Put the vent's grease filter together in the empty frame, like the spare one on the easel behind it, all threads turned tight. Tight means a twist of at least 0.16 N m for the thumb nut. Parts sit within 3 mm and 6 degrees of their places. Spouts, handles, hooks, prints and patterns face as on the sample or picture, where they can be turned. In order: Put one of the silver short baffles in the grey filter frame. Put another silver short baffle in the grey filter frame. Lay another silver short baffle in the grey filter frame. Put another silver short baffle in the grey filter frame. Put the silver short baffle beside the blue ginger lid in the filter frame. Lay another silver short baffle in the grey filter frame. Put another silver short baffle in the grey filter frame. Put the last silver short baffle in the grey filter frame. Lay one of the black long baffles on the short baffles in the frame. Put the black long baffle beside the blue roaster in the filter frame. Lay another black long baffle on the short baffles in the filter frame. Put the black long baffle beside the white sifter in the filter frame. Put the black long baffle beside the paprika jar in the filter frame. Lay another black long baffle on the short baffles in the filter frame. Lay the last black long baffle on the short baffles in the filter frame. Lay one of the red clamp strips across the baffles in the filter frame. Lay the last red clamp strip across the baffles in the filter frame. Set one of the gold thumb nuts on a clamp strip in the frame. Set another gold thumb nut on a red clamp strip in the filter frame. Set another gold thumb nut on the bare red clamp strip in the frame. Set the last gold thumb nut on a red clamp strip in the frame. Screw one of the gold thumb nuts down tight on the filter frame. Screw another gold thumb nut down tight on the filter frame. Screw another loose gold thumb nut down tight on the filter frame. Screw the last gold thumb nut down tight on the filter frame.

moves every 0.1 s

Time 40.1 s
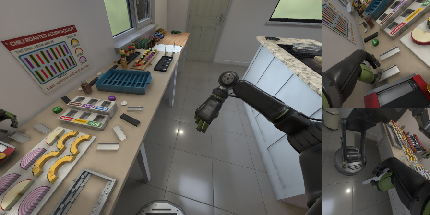C544 R548612331500600500426500432018t515530624i523563625m506563625r490540566l478539559e606576291 L323613330500600499471499404018t515470624i524437625m506437625r490460566l478461559e370567262 E500544

L501506498
hold
L502499500
hold
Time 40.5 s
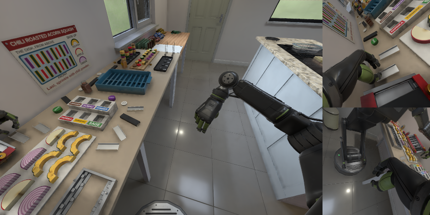C544 R548612331500600500426500432018t515530624i523563625m506563625r490540566l478539559e606576291 L322615331500600499471499404018t515470624i524437625m506437625r490460566l478461559e370568262 E500544

hold
hold
L508503498500501500500
L514509498501502500500
L514513497501502500500
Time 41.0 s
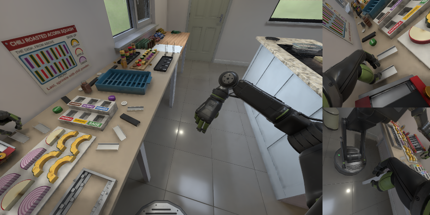C544 R548612331500600500426500432018t515530624i523563625m506563625r490540566l478539559e606576291 L325617331500600500470500405018t515470624i524437625m506437625r490460566l478461559e369570258 E500544

L510514497t500496500i500504500m500505500
L505513498500501500500
L503511499t500496500i500504500m500505500
L502506500t500496500i500504500m500505500
